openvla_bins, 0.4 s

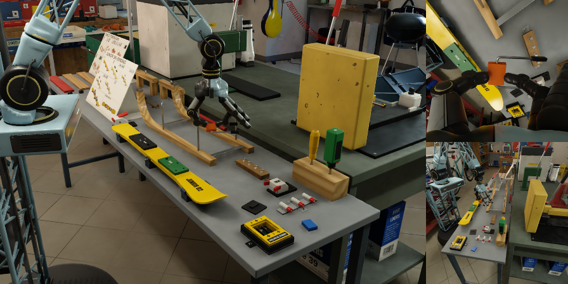R -5 -57 1462, 0 92 40, 100 -1 1, 28, tips 0 -27 158, 30 126 156, 0 24 160, -30 123 158. Base. Camera 722, 0 -92 -40

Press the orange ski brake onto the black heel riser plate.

83 114 149 129 46 92 22 128 128 128 128 128 128 128 128 128 128 128 128 128 128 128
